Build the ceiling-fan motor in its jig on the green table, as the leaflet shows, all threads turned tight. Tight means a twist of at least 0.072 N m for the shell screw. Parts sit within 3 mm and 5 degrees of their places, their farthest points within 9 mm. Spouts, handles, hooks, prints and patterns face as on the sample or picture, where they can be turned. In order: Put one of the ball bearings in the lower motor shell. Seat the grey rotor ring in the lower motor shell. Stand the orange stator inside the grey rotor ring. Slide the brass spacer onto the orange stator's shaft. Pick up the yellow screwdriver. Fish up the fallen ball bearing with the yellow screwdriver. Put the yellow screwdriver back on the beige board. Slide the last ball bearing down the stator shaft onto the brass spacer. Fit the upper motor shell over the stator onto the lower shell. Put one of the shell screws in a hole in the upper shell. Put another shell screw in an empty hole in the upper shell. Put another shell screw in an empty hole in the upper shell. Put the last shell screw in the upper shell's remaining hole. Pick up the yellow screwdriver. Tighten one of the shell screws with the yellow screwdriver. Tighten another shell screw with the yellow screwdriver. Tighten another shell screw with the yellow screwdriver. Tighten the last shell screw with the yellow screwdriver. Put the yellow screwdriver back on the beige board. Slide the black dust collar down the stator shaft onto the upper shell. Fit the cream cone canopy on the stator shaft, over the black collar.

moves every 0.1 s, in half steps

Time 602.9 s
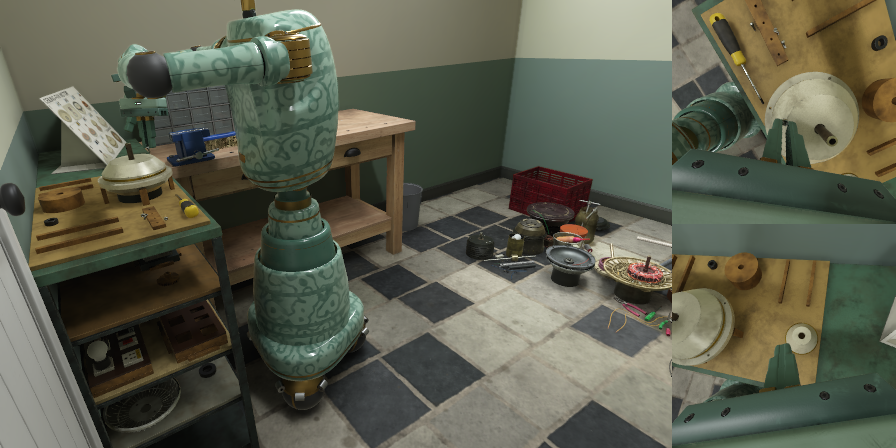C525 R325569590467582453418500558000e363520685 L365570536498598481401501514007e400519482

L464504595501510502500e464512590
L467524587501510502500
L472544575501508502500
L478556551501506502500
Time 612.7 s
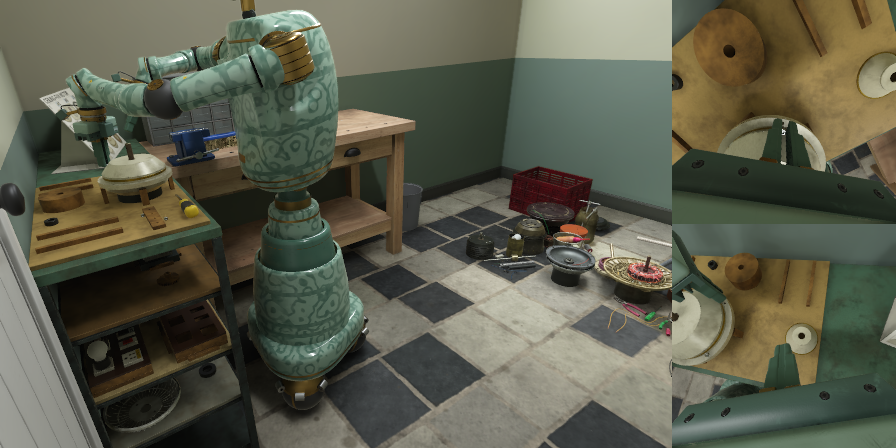C525 R325569590467582453418500558000e363520685 L327585541494600500523501597008e394535508

hold
L500502500
hold
hold
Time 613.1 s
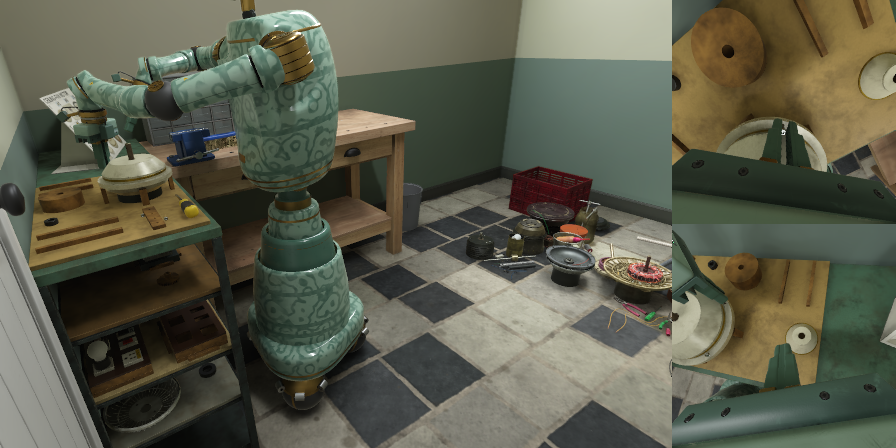C525 R325569590467582453418500558000e363520685 L327585541494600500523501597008e394536508

L500502500
L500504500
L500508500
L500510500
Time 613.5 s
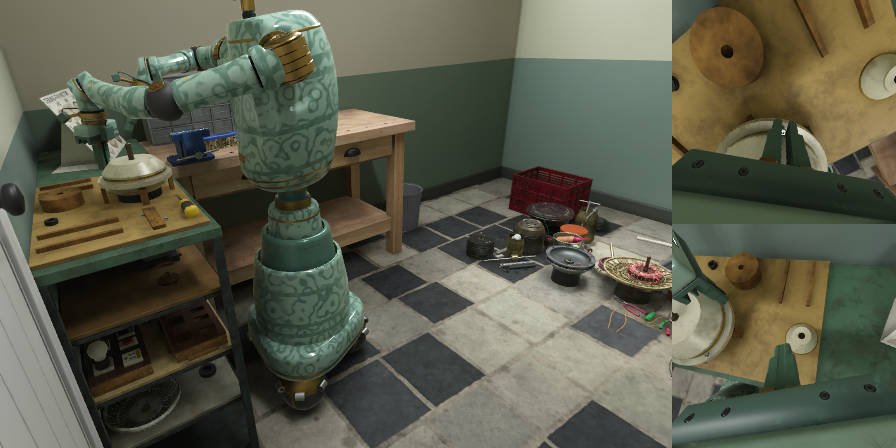C525 R325569590467582453418500558000e363520685 L326586541494600500523501597008e394536508

L502510499
L503510500
L501510502
L500506500
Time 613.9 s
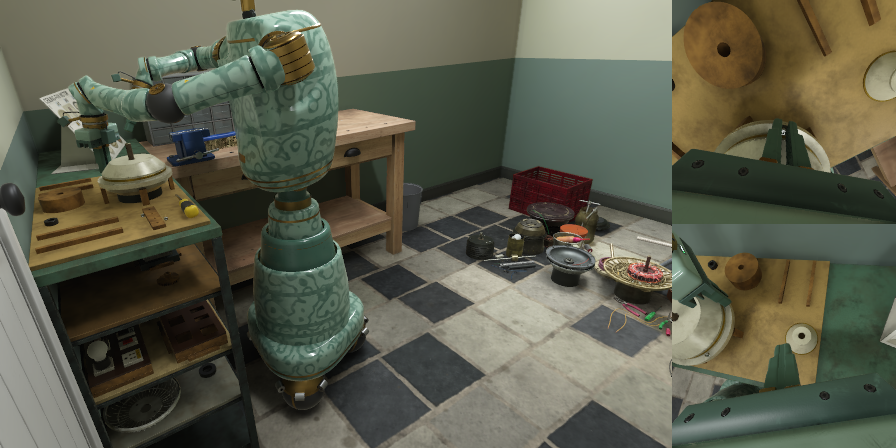C525 R325569590467582453418500558000e363520685 L327589541494600500523501597008e395537508

hold
hold
L500500500
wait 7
L500500500500500500510
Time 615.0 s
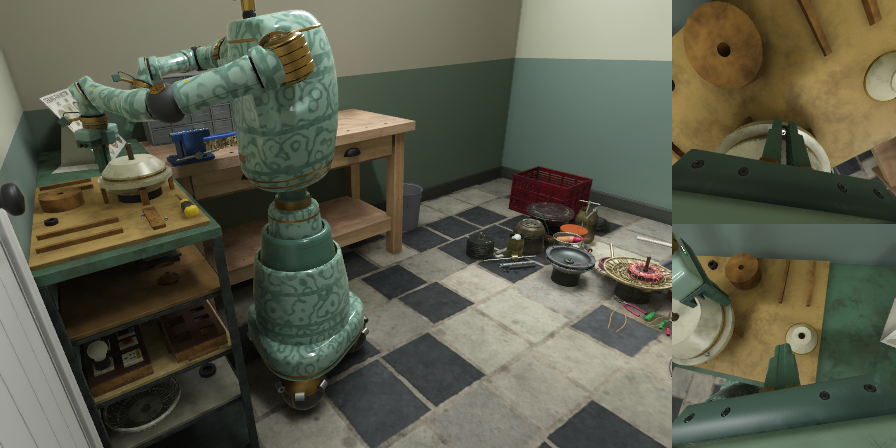C525 R325569590467582453418500558000e363520685 L327589541494600500523501597008e395537508

hold
hold
hold
hold
L503494500
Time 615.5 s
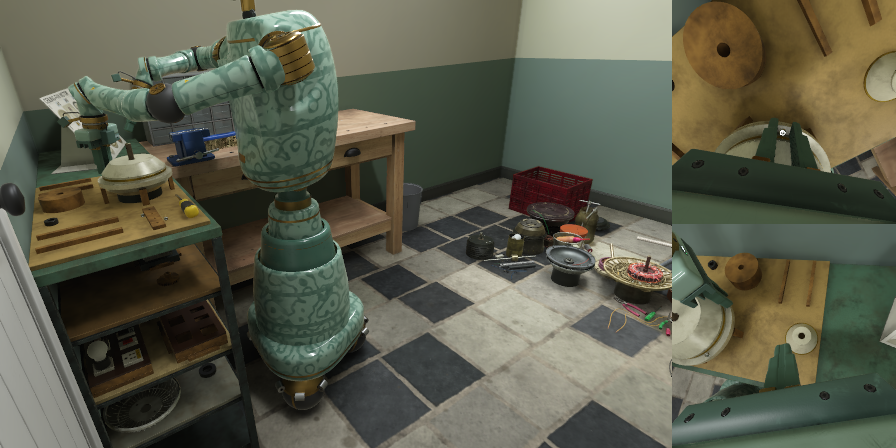C525 R325569590467582453418500558000e363520685 L327589541494600500523501597018e395537509

L503488500
L508472493500498500500
L515454484500494500500
L529444469502488499500
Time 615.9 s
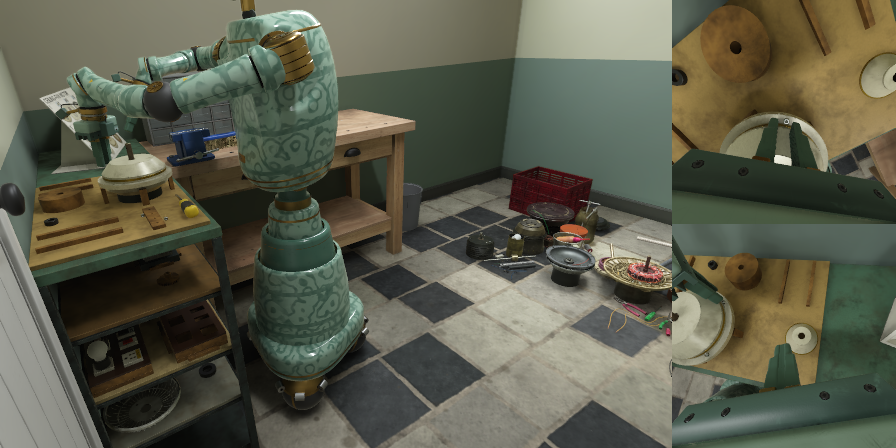C525 R325569590467582453418500558000e363520685 L328583539493600500521501598018e395536505

L544442453500480497500
L557450437502472496500
L566464426500466494500
L572480418500464494500
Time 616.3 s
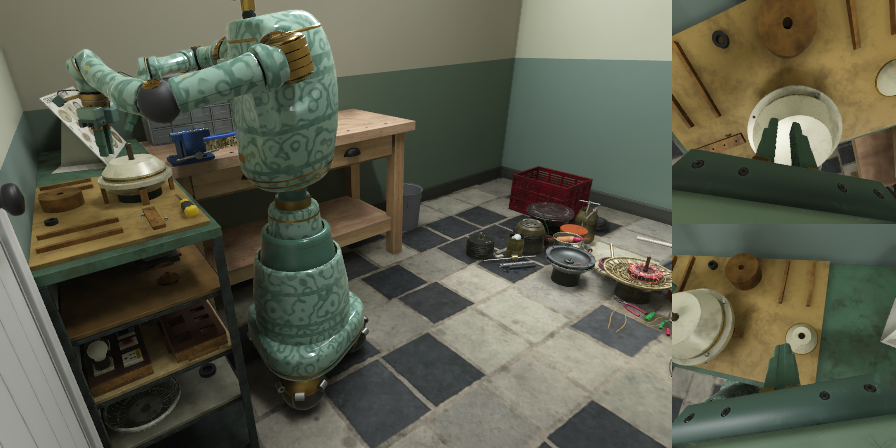C525 R325569590467582453418500558000e364520685 L341572525495600499499500600018e400533486

L573496420500464494500
L573510420500464494500
L572524421500464494500
L567542425500462494500
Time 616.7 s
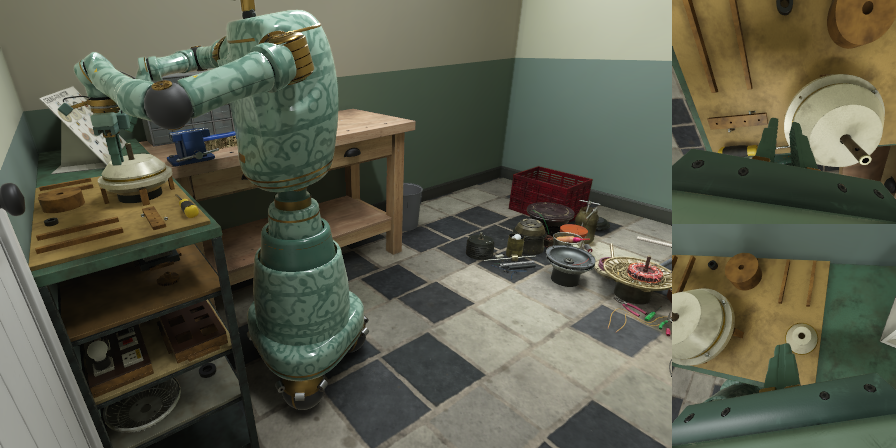C525 R325569590467582453418500558000e364520685 L356576508497600499472500596018e412533466

L558556433500464494500
L550572445500466494500
L540580457502468496500
L526578472500474497500
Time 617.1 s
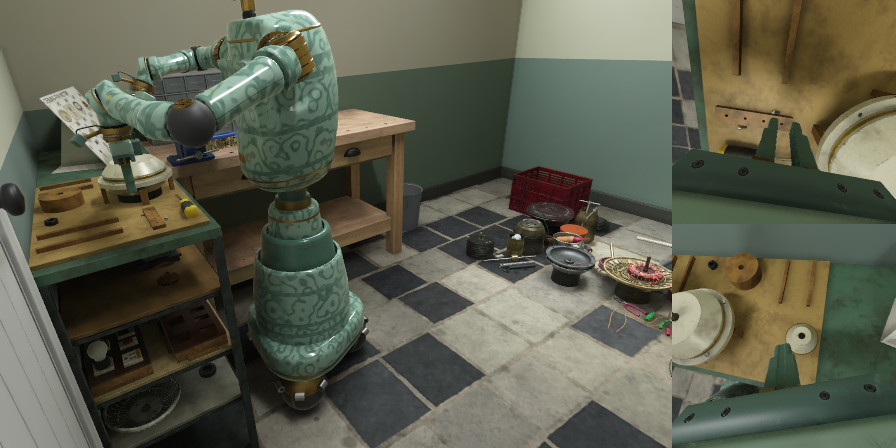C525 R325569590467582453418500558000e364520685 L366592497500600500449501586018e425541458

L517568483499482498500
L508546491500492500500
L503526497500498500500
L502510499
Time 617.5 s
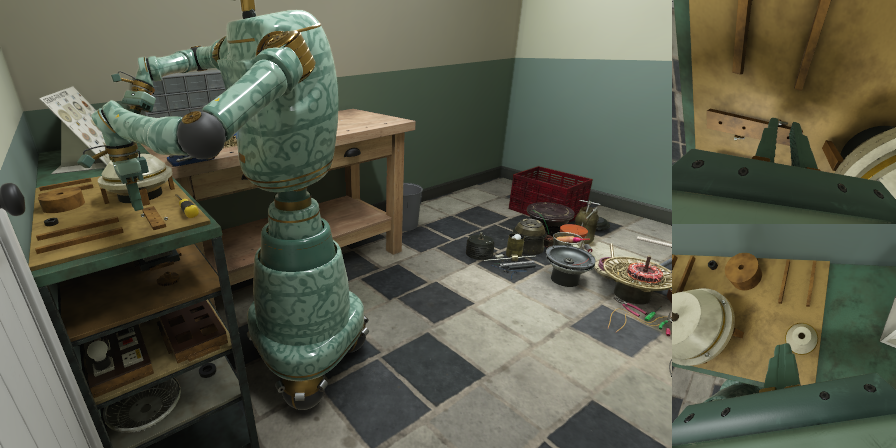C525 R325569590467582453418500558000e363520685 L368600495501600499444501583018e429547458

hold
hold
L501498502500500500508
L500500500
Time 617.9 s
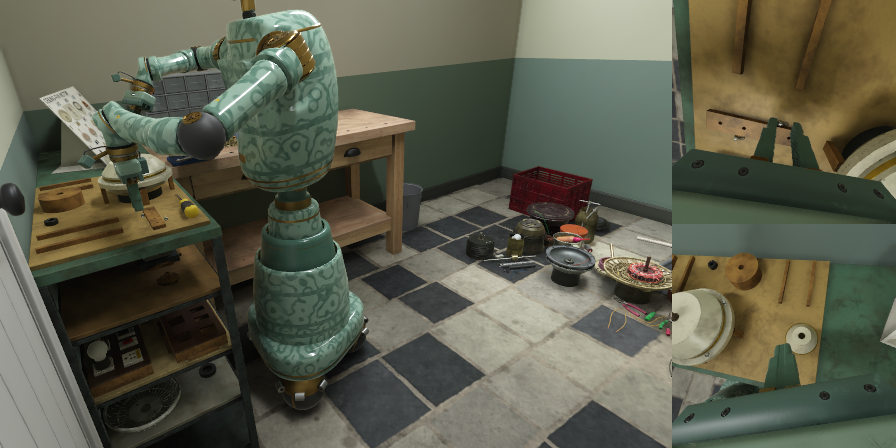C525 R325569590467582453418500558000e363520685 L368601495501600499444501583026e429547458

L500504500
L500508500500502500500
L500510500500504500500
L500510500500504500500
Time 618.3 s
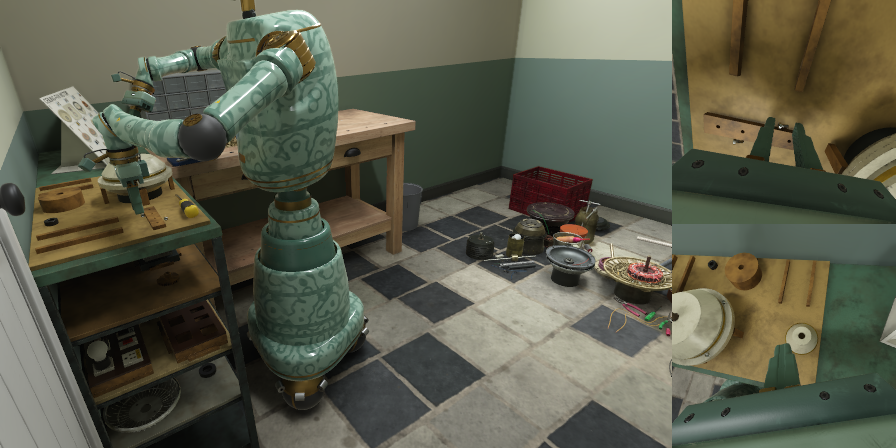C525 R325569590467582453418500558000e363520685 L368602495501600499446501584026e429548458

L500510500
L500510500
L500510500
L501510502
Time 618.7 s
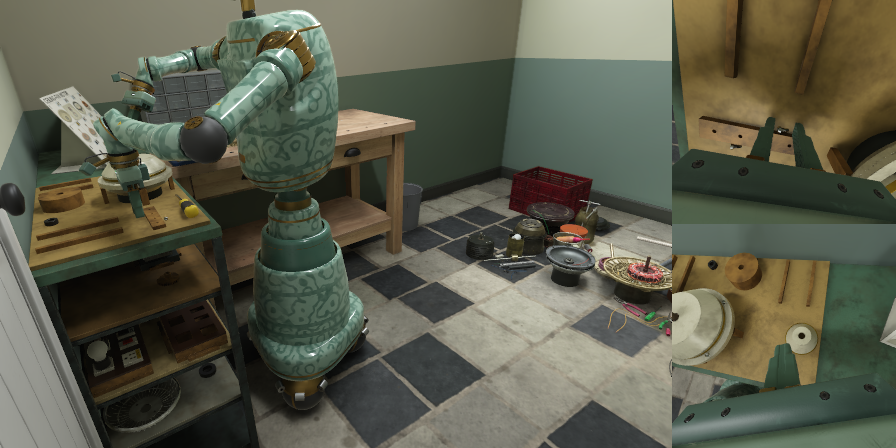C525 R325569590467582453418500558000e363520685 L368605495501600499446501584026e429550459

L501508502
hold
hold
L502500499
hold
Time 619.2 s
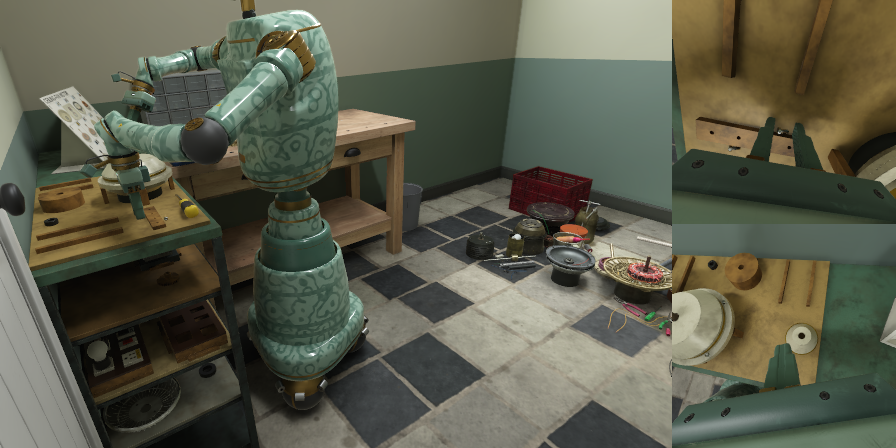C525 R325569590467582453418500558000e363520685 L368606495501600499446501584026e430550459

L500500500
L500498500500502500487
hold
hold
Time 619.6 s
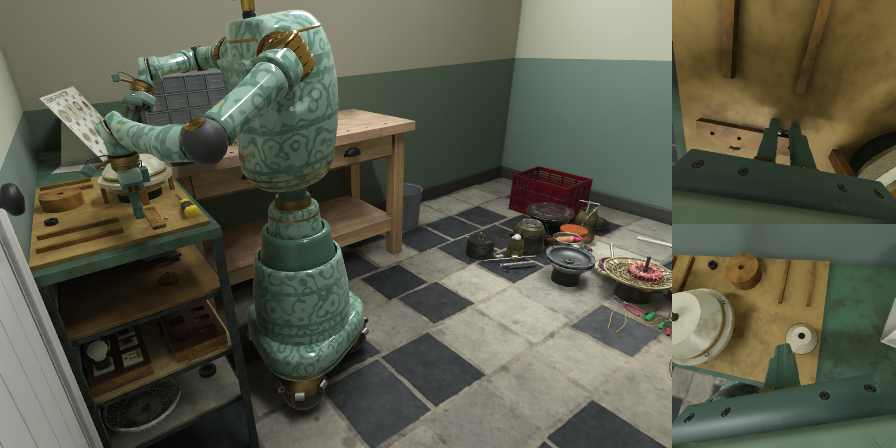C525 R325569590467582453418500558000e363520685 L368606495501600499447501585016e430550459

L500500500
hold
L501500502500500500497
L501500502500500500497
L500500500500500500497
L500500500500500500497
L500500500500500500497
L500498500500500500497
L497496497500500500497
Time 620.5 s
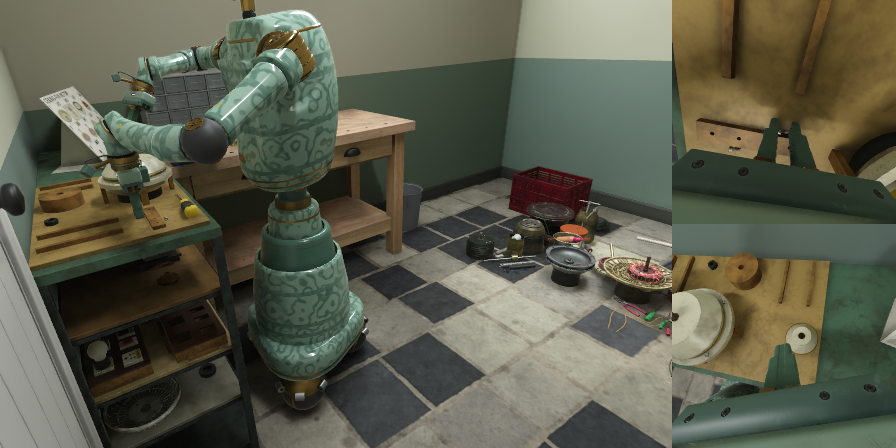C525 R325569590467582453418500558000e363520685 L368606495501600499447501585016e429550459

L495494491501500502497
L491494487
L488496484
L486498483
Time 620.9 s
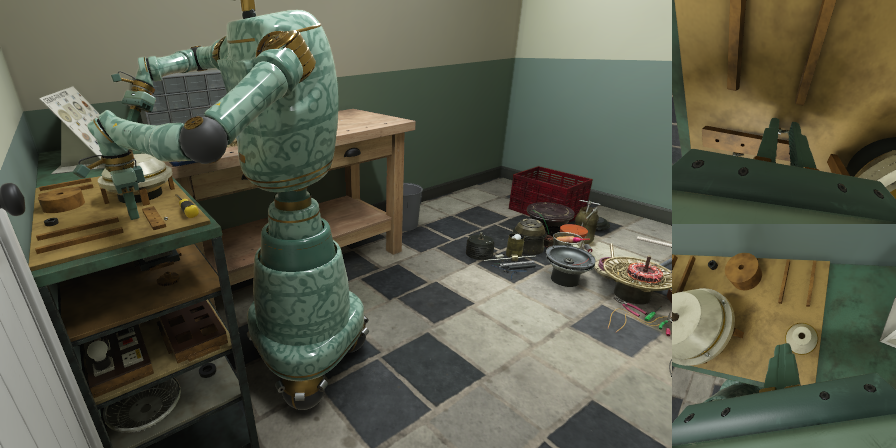C525 R325569590467582453418500558000e363520685 L365605492501600500447501585016e429550459

L490500485
L492502488
L496504493498498501500
L497504497
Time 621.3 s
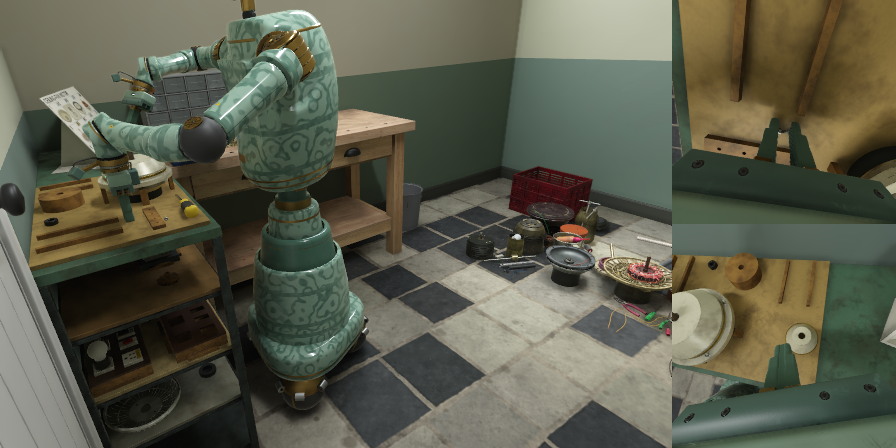C525 R325569590467582453418500558000e363520685 L364606490501600499446501584016e429550459

hold
hold
L502500499500500500510
hold
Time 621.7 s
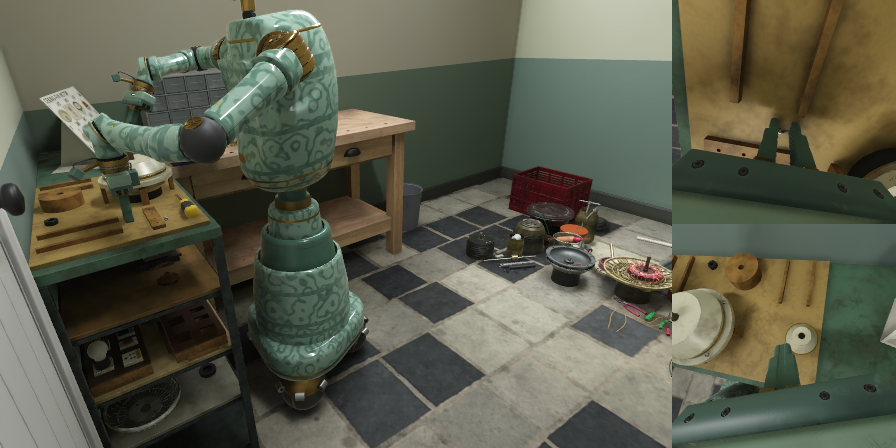C525 R325569590467582453418500558000e363520685 L364606489501600499446501584025e429550459

hold
L501498502
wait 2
L500500500
L500496500e500506503
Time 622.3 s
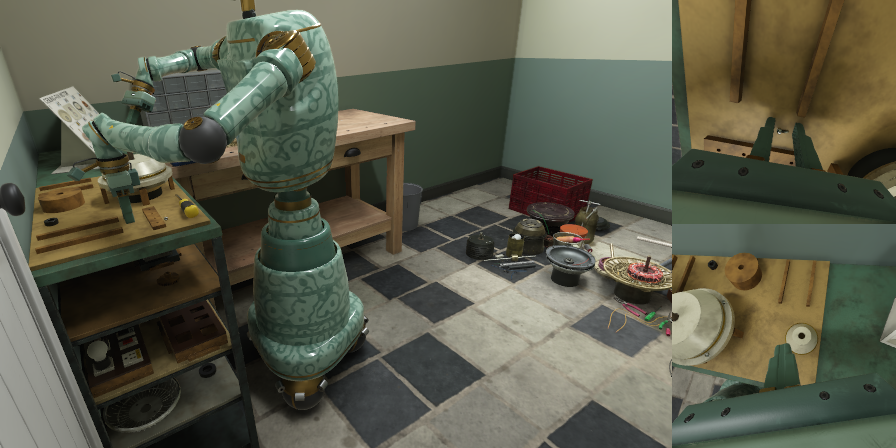C525 R325569590467582453418500558000e363520685 L364606489501600499446501584026e429550459

L500492500
L504484502
L508478501
L518476500
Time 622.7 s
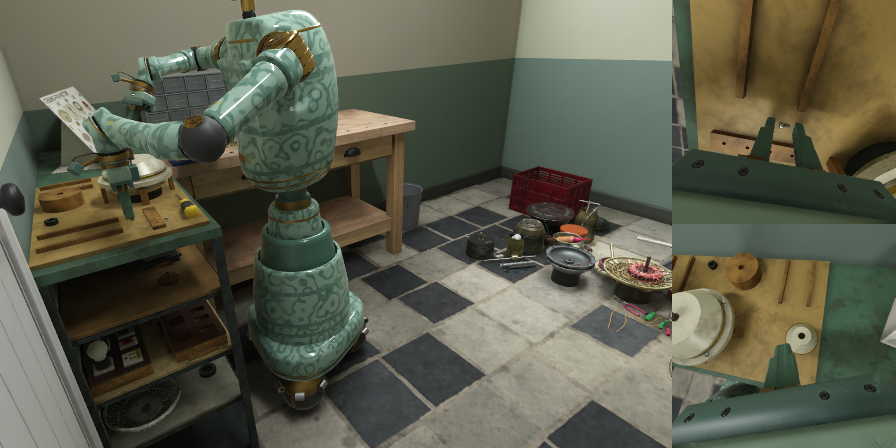C525 R325569590467582453418500558000e363520685 L364603490500600499446501584026e429549459

L531478499
L545482500
L557490501
L559498501502498499500
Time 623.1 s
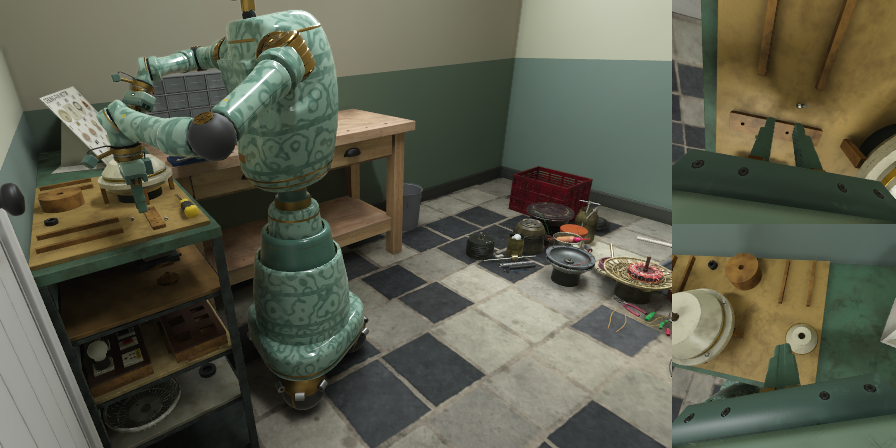C525 R325569590467582453418500558000e363520685 L375599490500600499446501584026e436547454

L558502500502496499500
L552506499500496497500
L545510500499496498500
L534508499500496500500
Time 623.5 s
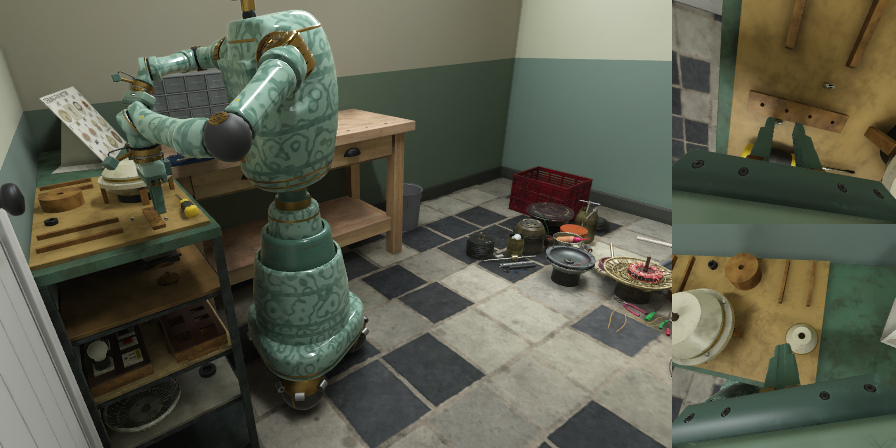C525 R325569590467582453418500558000e364520685 L385601489500600499443501582026e444547450

L524506500
L511502501
L504500502
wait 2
L500500500
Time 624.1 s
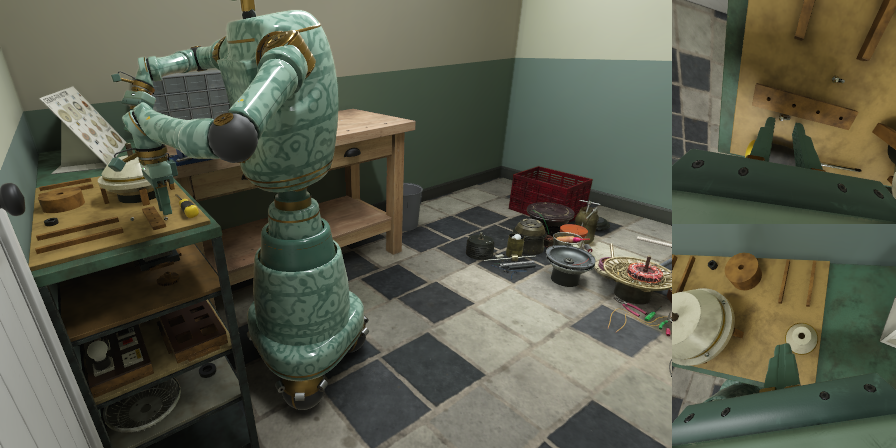C525 R325569590467582453418500558000e363520685 L388601490501600499443501582026e447547449

L500504500500498500500
L500508500
L500508500
L500510500500498500500
